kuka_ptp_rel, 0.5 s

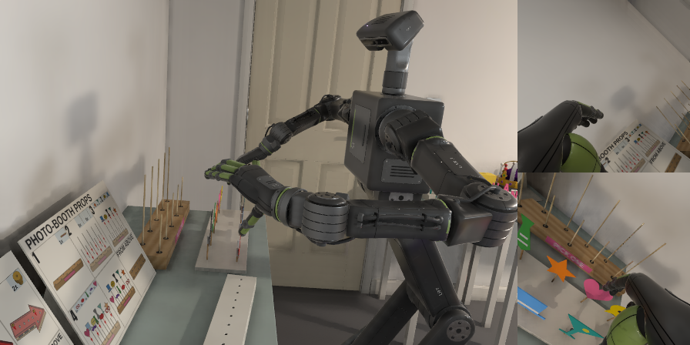R joints 37 87 -60 130 35 -51 65, 396 -341 932, 5 -1 -100, 100 -3 5, 96, tips 15 -11 123, 23 104 125, 6 106 125, -10 40 66, -22 38 59. L joints -28 73 30 90 163 -54 -88, 446 423 1107, 55 -56 -62, -43 44 -79, 96, tips 15 12 123, 21 -106 124, 4 -106 125, -13 -107 122, -28 -104 102. Torso joints 470. Base. Camera 452 1234 1371, -6 -97 -24, -100 5 8

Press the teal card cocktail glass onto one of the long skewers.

R: PTP_REL {A1 -4.86, A2 -3.65, A3 -2.99, A4 -2.99, A5 -10.06, A6 2.37, A7 5.48}
R: GRIP(68.7)
R: SET_thumb({thumb_x 0.0, thumb_y 17.7, thumb_z 1.2})
R: SET_index({index_x -0.4, index_y -20.4, index_z 0.5})
R: SET_middle({middle_x -0.2, middle_y -18.4, middle_z 0.1})
